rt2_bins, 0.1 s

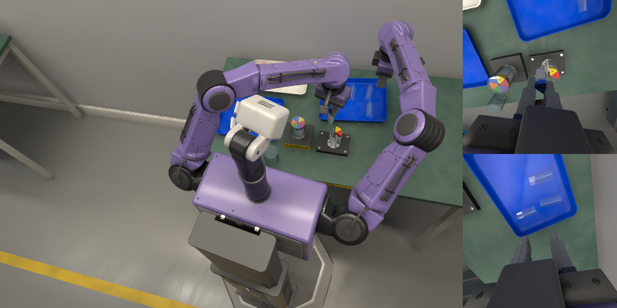R 609 -224 152, 0 0 -100, 100 -2 0, 34. L 424 -98 185, 0 0 -100, -22 -98 0, 18. Base. Camera -252 -227 1257, 35 31 -88, 37 -91 -17

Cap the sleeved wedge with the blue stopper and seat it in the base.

0 128 128 128 128 128 128 161 126 126 124 127 128 141 231 128 128 128
